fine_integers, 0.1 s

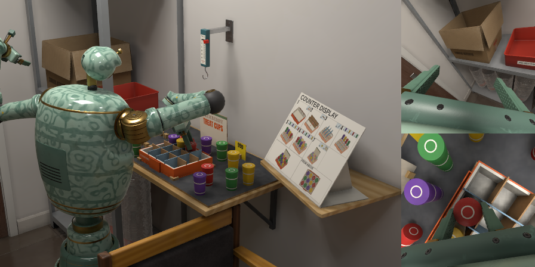R 458 -171 92, 17 -30 -94, -86 -52 1, 51. L 185 631 423, 82 41 -41, 16 -83 -53, 110. Base. Camera -1296 -1654 1033, 72 59 -36, 63 -78 -1
45757,-17098,9163,25537,-14386,4481,5054,18488,63098,42309,-22408,1659,-12525,11000,0,0,0

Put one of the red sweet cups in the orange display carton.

45787,-17083,8826,25556,-14391,4479,4562,18466,63108,42311,-22406,1657,-12528,11000,-4,-15,2
